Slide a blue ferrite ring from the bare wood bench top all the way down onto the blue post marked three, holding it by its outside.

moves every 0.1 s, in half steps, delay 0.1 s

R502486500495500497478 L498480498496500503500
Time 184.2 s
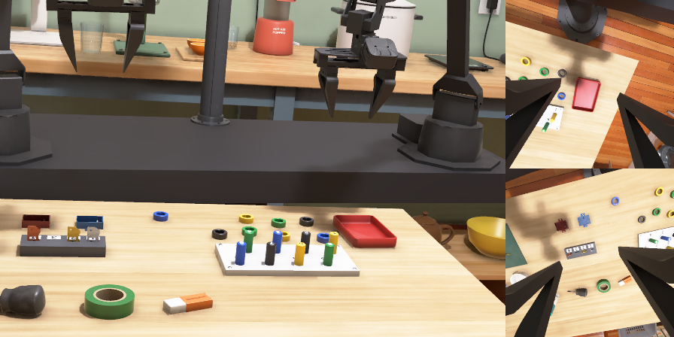C516 R448559552499600502596501527066 L547578599501600502596498527066

R509492509493494495500
R522502523489488494500
R539518544484476490500 L497480496
R554534562478466487500
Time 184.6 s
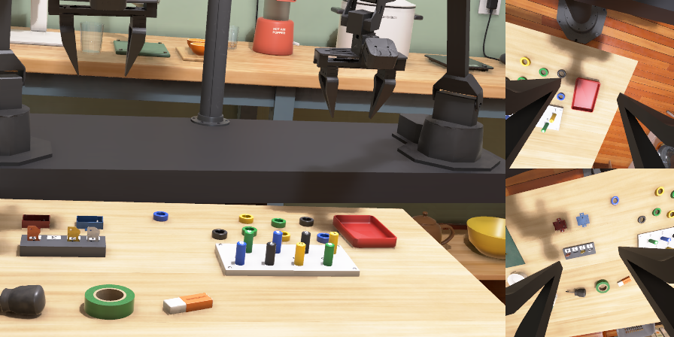C516 R451561554500600499595501531057 L547578599502600502596498527066

R566550570475460486500
R568560570475460484500
R567568564475460484500
R561572555475460484500
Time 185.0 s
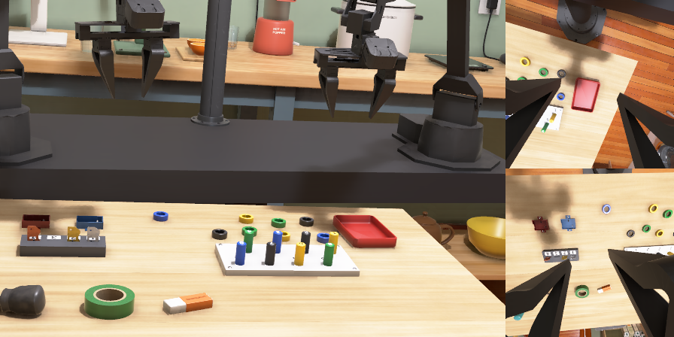C516 R459571563506599490588499547044 L547578599502600502596498527066

R558582547475458486500
R553596542478458487500
R547606539480458487500
R541616538480458489500
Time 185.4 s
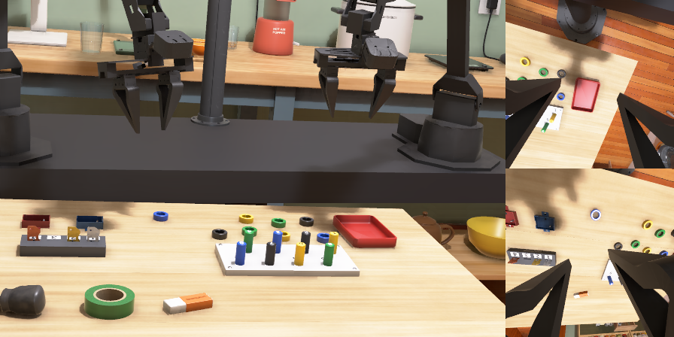C516 R468586571515597481576501565044 L547578599502600502596498527066

R529614532482462489500
R522604525482464489500
R513586516486472490500
R509570509
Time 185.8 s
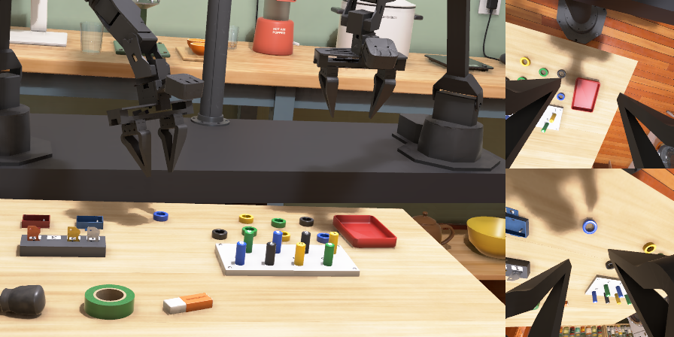C516 R472604575524594477562504579044 L547578599502600502596498527066

R507546507
R507526505
hold
R505500503
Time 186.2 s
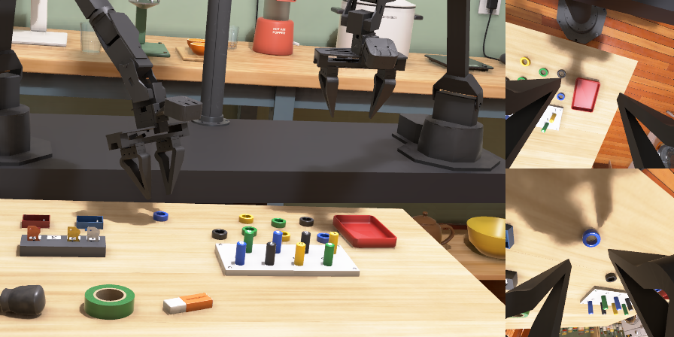C516 R473612576527593476558505582044 L547578599502600502596498527066

hold
R507506503
R509522505499498496500
R511534508
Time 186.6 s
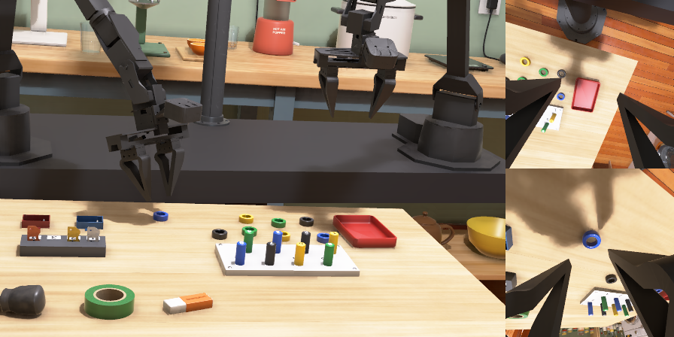C516 R473613576527593476558504582044 L547578599502600502596498527066

R514538510499496496500
R514532510499496496500
R512526510
R509516509499498496500
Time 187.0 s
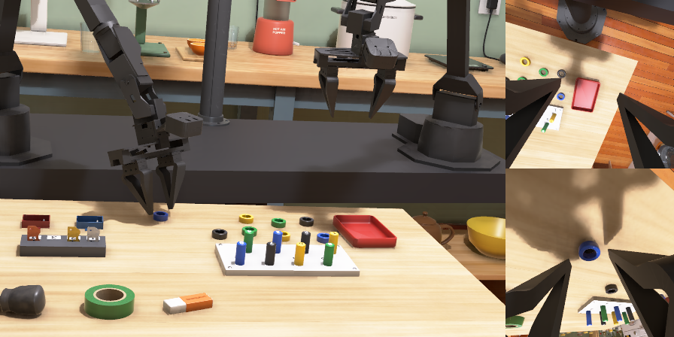C516 R474619577529593476557504582044 L547578599502600502596498527066

hold
hold
hold
R505496503500500498471
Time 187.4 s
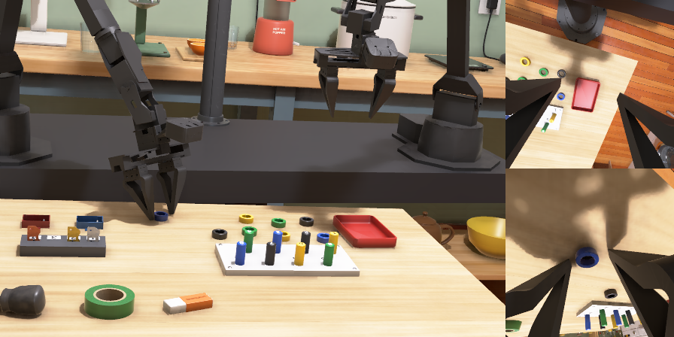C516 R474621578529593476557503582044 L547578599502600502596498527066

hold
hold
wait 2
R510474496497498496500
R518440489497500492500
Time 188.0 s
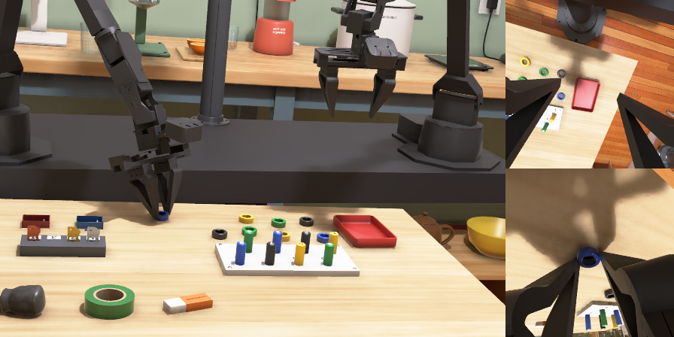C516 R474621578529593476557503582024 L547578599502600502596498527066

R537412478495504493500
R563394462495514493500
R585398450497520494500
R602408441497526494500
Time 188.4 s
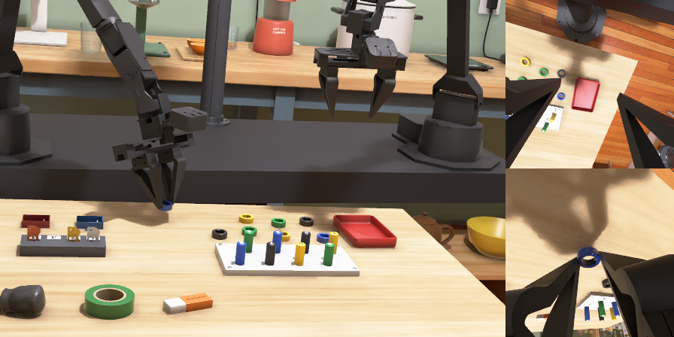C516 R477614576528593475559504581024 L547578599502600502596498527066

R613424435497526496500
R618438428497528496500
R622444426495528497500
R622450426495528495500
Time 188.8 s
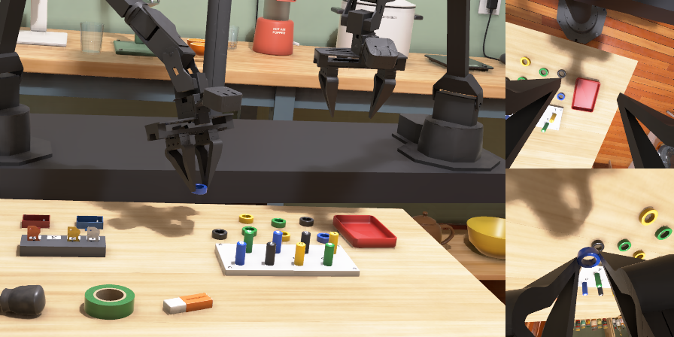C516 R491604566524593471570503571024 L547578599502600502596498527066

R622456428495528495500
R622462430497526494500
R613474435497526494500
R598486442497522494500
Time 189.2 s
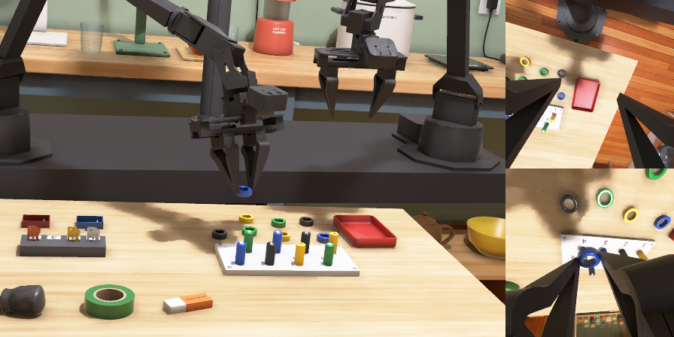C516 R509600555519592467581504559024 L547578599502600502596498527066

R572502456497518494500
R542514469497510496500
R519518481
R508512487
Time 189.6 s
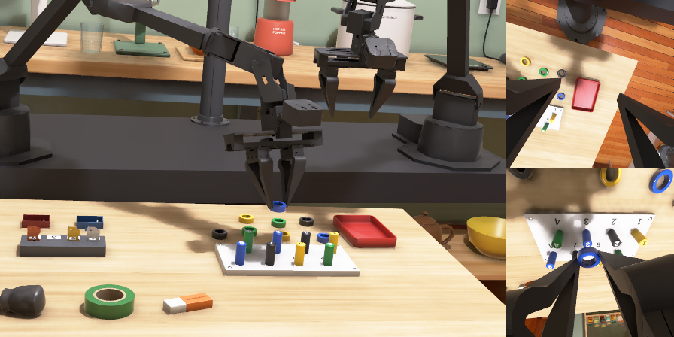C516 R520604547515593466587504550024 L547578599502600502596498527066

R506500489
hold
hold
R501488492
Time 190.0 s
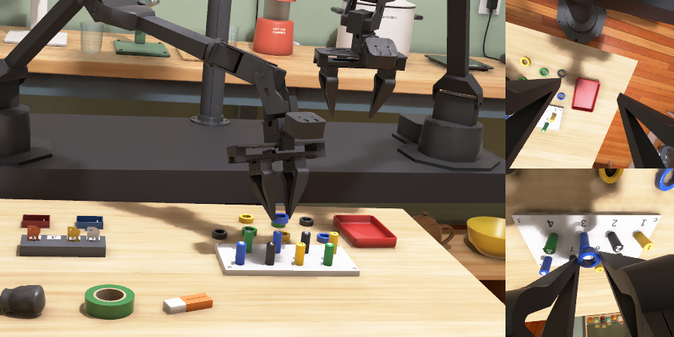C516 R521607547516592465587504550024 L547578599502600502596498527066

hold
R501490492
R501494492495504497500
R499498492495506497500
